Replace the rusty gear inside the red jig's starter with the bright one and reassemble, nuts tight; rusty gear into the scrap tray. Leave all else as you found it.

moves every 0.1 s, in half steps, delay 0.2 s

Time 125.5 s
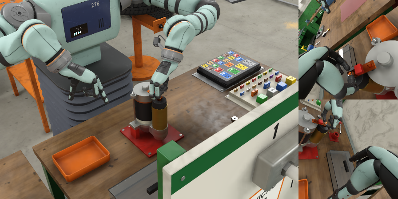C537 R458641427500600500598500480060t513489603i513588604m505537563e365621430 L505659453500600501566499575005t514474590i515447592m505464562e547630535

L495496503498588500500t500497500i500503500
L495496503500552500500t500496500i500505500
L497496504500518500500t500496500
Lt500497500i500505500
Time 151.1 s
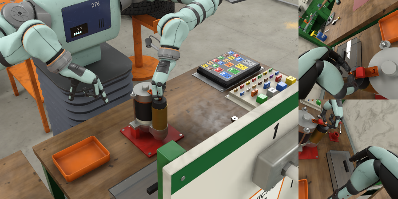C537 R458641427500600500598500481060t513489603i513588604m505537563e365621431 L505659453500600500531500595005t514474590i515449592m506463557e550613538

Lm500500504
L500498502500508500500
L501498504500544500500m499500502
L501498506500578500500
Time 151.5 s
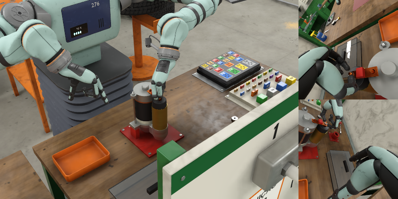C537 R458641427500600500598500481060t513489603i513588604m505537563e365621431 L504659453500600500534500594006t514474590i515447592m506463561e550614538

L501498504500594500500
L500498502500598500500
L498498502500598500500
L495496503500588500500t500497500i500504500
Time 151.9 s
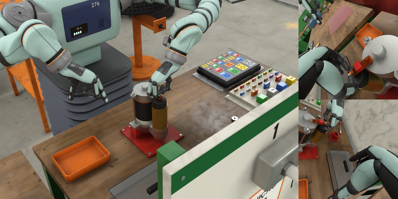C537 R458641427500600500598500480060t513489603i513588604m505537563e365621431 L505659453501600500584499554006t514474590i515447592m505464562e547621533

L495496503500552500500t500496500i500506500
L497496504500518500500t500496500
Li501506499
Lt501502500i501506499
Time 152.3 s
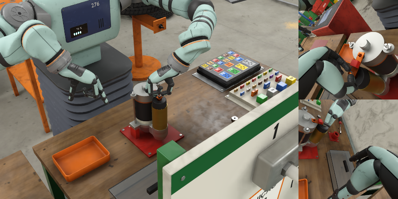C537 R457641427500600500598500481060t513489603i513588604m505537563e365621431 L504659453500600500599500515001t514471591i515452592m505464562e541622525

Lt501500499i501503498
Lt501497497i501505496m500500498
Lt501493497i502507495m500500497
L504498503498490500500
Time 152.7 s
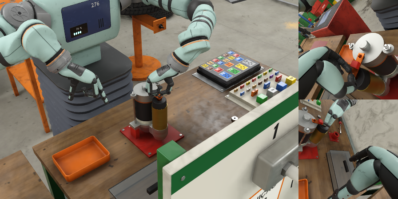C537 R457641427500600500598500480060t513489603i513588604m505537563e365621431 L504659453500600500599500515001t515471590i516453592m505464562e541622525

L502498502498454500500t500493497i501509496m500500497
L501498504500420500500t500493497
L501498504500406500500m501500497
L504498503500402500500
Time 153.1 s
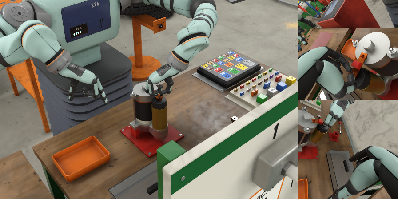C537 R458641427500600500598500481060t513489603i513588604m505537563e365621431 L504659453501600500589499545000t515471590i516453592m505464558e545621531

L504498503498402502500m500500497
L504498503498412502500t501494497i501506496m500500499
L502498502498448502500t500498499i500502499m500500501
L502498502498482502500t500501500i500499500
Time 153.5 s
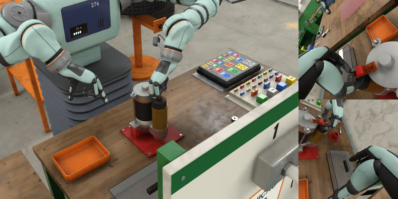C537 R457641427500600500598500480060t513489603i513588604m505537563e365621431 L504659453501600500535499594000t515471591i515453592m505464555e550612538

Lt500501500i500498500
L501498504t500503500i500497500
L499498504500500500500t500503500i500497500
Li499495500m500500502
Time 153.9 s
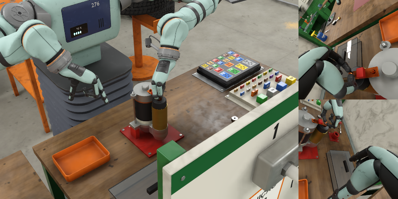C537 R458641427500600500598500481060t513489603i513588604m505537563e365621431 L505659453500600500531500595002t514472591i515452592m506464557e550612538

Lt500501500m500500504
Li499498499
Lt500499500i500500499m500500503
L499496504500508500500
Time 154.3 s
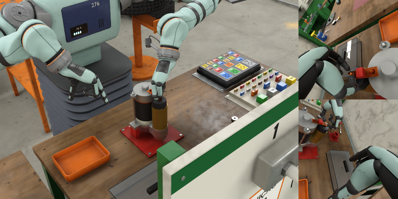C537 R458641427500600500598500481060t513489603i513588604m505537563e365621431 L504659453500600500531500595006t514474590i515447592m506464560e550611538

L501498506500544500500m500500502
L501498504500578500500
L502496502500592500500
L500498502500596500500
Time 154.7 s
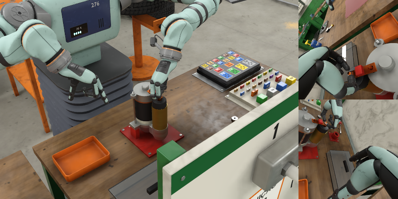C537 R458641427500600500598500480060t513489603i513588604m505537563e365621431 L504659453500600500558500581005t515474590i515447591m506464562e550615537

L498498502500596500500
L497496504500588500500t500498500i500503500
L495496503500554500500t500496500i500505500
L495496503500520500500
